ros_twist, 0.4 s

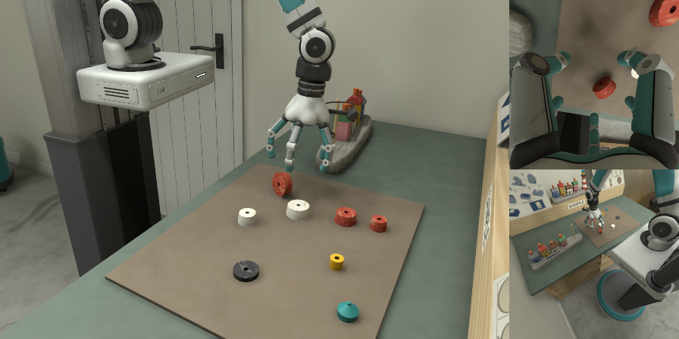R 503 12 916, -6 -7 -100, -62 -78 10, 116, tips 0 -66 147, 62 -20 147, 39 54 147, -39 54 147, -63 -20 147. Base. Camera 742 -788 1292, -36 82 -44, 91 41 1

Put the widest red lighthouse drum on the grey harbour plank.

twist: {linear: {x: -0.002, y: -0.001, z: -0.031}, angular: {x: 0.00, y: 0.00, z: 0.02}}
gripper: {position: 0.117}
thumb: {thumb_x: 0.000, thumb_y: 0.000, thumb_z: 0.000}
index: {index_x: 0.000, index_y: 0.000, index_z: 0.000}
middle: {middle_x: 0.000, middle_y: 0.000, middle_z: 0.000}
ring: {ring_x: 0.000, ring_y: 0.000, ring_z: 0.000}
little: {little_x: 0.000, little_y: 0.000, little_z: 0.000}
cmd_vel: {linear: {x: 0.000, y: 0.000}, angular: {z: 0.000}}
